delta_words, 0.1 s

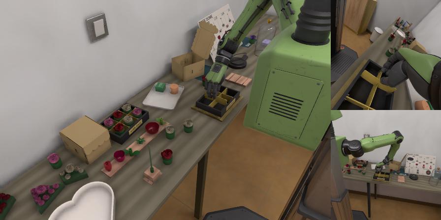R 196 644 886, -5 100 -5, -61 -7 -79, 13, tips 15 33 125, 24 61 125, 6 61 125, -10 40 66. Base. Camera 723, -2 63 77, 100 4 0

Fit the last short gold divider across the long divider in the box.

R right 1 down 8 close 1t500500500i500501500m500500500r500500500
